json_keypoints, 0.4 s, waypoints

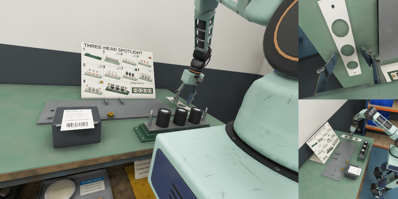R 588 -299 31, 21 -2 -98, 5 100 -1, 84. Base. Camera -36 254 291, 83 -45 -33, -42 -90 15
{"arm": {"points": [563.7, -297.6, 148.9, 585.8, -351.4, 31.8, 590.9, -247.6, 31.2]}, "base": [0.0, 0.0, 0.000]}

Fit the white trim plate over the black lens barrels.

{"arm": {"points": [564.3, -297.8, 133.1, 586.5, -351.6, 16.0, 591.6, -247.9, 15.4]}, "base": [0.0, -0.1, 0.000]}
